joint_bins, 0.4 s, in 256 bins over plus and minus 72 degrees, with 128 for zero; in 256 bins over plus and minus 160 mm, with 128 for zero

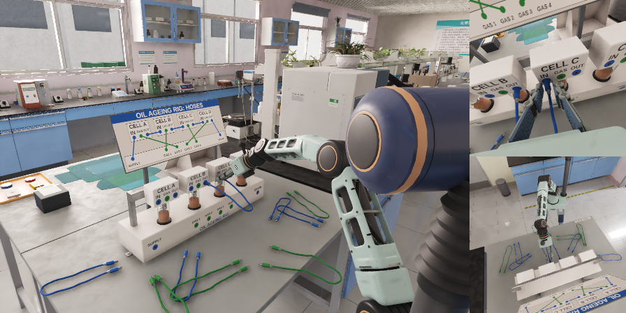R joints 16 39 16 72 28 26 -48, 822 2 215, 74 26 -62, 34 -94 0, 24. Torso joints 272. Base. Camera -209 481 727, 83 -43 -34, -45 -89 2

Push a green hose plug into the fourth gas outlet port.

132 118 127 130 127 139 129 45 128 128 128 128
